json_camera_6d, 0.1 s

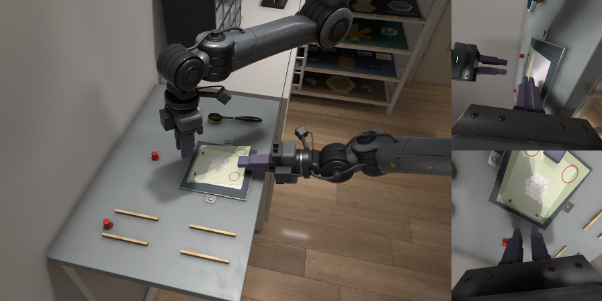R -93 -6 783, -5 71 71, 45 65 -61, 20. L 42 29 812, -96 1 28, 20 71 68, 0. Base. Camera 641, 0 -69 -72
{"right": {"position": [-0.093, -0.006, 0.783], "rotation": [0.891, -0.292, 0.349, 0.452, 0.646, -0.614], "gripper": 0.020}, "left": {"position": [0.042, 0.029, 0.812], "rotation": [0.191, -0.706, 0.682, 0.203, 0.709, 0.676], "gripper": 0.000}, "base": [0.000, 0.000, 0.000]}

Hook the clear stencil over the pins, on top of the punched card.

{"right": {"position": [-0.093, -0.006, 0.783], "rotation": [0.891, -0.291, 0.349, 0.452, 0.646, -0.615], "gripper": 0.038}, "left": {"position": [0.042, 0.030, 0.812], "rotation": [0.191, -0.705, 0.683, 0.203, 0.709, 0.675], "gripper": 0.020}, "base": [0.000, 0.000, 0.000]}
